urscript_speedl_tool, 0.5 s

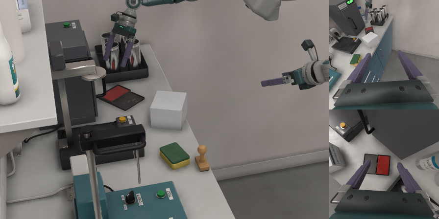R -219 954 1828, -35 84 -42, -77 0 64, 80. L 310 834 1445, -54 50 68, 80 6 59, 80. Camera 2004, -2 54 84, 100 3 0

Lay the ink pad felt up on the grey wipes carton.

speedl(in_tool([-0.051, 0.000, 0.077, 0.00, 0.00, 0.00]), a=5) # right
rq_move(0) # right
speedl(in_tool([-0.080, 0.005, 0.046, 0.00, 0.00, 0.00]), a=5) # left
rq_move(0) # left
